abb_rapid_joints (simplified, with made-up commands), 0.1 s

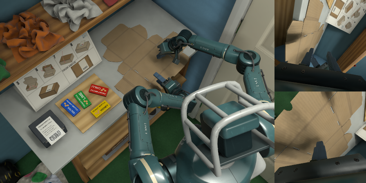R joints 80 31 -94 64 -84 52 -144, 642 -155 62, 31 35 -88, 5 92 39, 0. L joints 90 -17 -128 86 30 -97 56, 510 -74 103, 95 19 -27, 21 27 94, 44. Torso joints 340. Base. Camera -104 370 1360, 41 -23 -88, -43 -90 3
T_ROB_R: MoveAbsJ [80.3,31.3,-93.6,63.9,-84.3,51.9,-144.3], v10, fine, tool0;
T_ROB_R: g_MoveTo 0.0;
T_ROB_L: MoveAbsJ [90.4,-17.2,-128.4,86.0,30.2,-97.4,56.1], v10, fine, tool0;
T_ROB_L: g_MoveTo 43.7;
Set_torso [339.8];
Set_base [0.0,0.0,0.0];

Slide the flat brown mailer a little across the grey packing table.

T_ROB_R: MoveAbsJ [80.2,31.8,-93.6,64.9,-85.0,51.2,-143.2], v40, fine, tool0;
T_ROB_R: g_MoveTo 0.1;
T_ROB_L: MoveAbsJ [83.4,-21.1,-133.6,79.2,17.6,-97.8,49.8], v300, fine, tool0;
Set_torso [338.3];
